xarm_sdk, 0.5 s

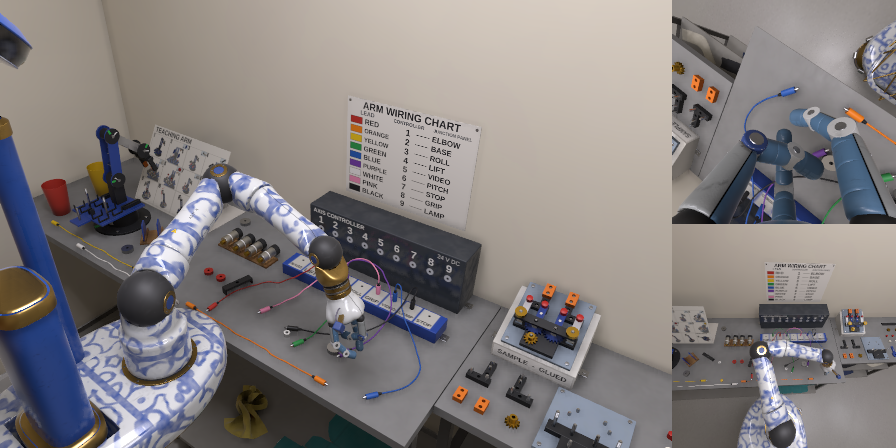R 371 -314 943, 1 -38 -92, -4 92 -38, 24, tips 0 28 102, 14 8 146, -14 8 146. Base. Camera -368 -817 1841, 67 52 -53, 62 -79 1
arm.set_servo_cartesian([371.0, -314.2, 942.9, -157.5, -0.3, -177.9])
arm.set_gripper_position(143)
arm.move_thumb(0.0, 28.4, 102.4)
arm.move_index(13.6, 7.8, 146.3)
arm.move_middle(-13.6, 8.1, 146.4)
base.move(0.0, 0.0, 0.0)

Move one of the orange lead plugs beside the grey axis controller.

arm.set_servo_cartesian([371.0, -314.6, 942.7, -157.6, -0.3, -177.9])
arm.move_thumb(0.0, 28.3, 102.4)
arm.move_index(13.8, 7.6, 146.3)
arm.move_middle(-13.7, 8.2, 146.5)
base.move(-4.8, 85.8, 0.1)
